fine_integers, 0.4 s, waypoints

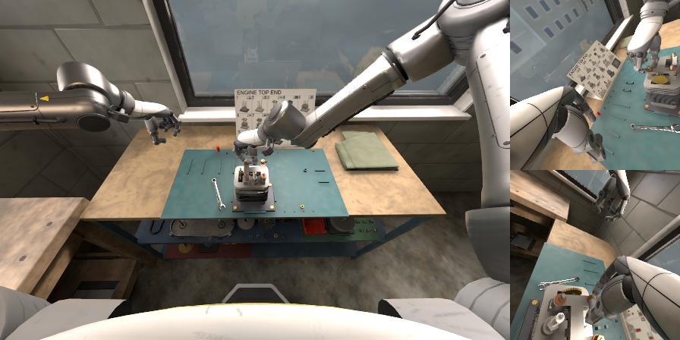R 555 32 211, 1 3 -100, 48 88 4, 0, tips 18 38 122, 19 62 123, 7 47 74, -10 44 65. L 580 287 297, 0 0 -100, -81 58 0, 13, tips 16 -30 123, 18 -72 124, 7 -47 80, -11 -44 71. Base. Head 0 50. Camera 133 1 668, 64 0 -77, 0 -100 0
55460,3198,21103,7752,30404,559,42,1760,3793,12209,1884,6237,12324,708,4672,7363,-1043,4351,6542,58045,28726,29672,14353,-27899,-10,1346,1619,-2959,12257,1793,-7172,12400,710,-4677,7961,-1093,-4356,7116,0,0,0,-15,8731

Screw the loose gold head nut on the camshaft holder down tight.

55398,3234,21115,16366,26572,431,0,1805,4169,12118,1940,5962,12209,708,4671,7068,-1045,4354,6306,58048,28790,29654,14355,-27899,-16,1287,1632,-2951,12256,1791,-7154,12392,707,-4679,7973,-1091,-4356,7125,4,-2,-2,-12,8730
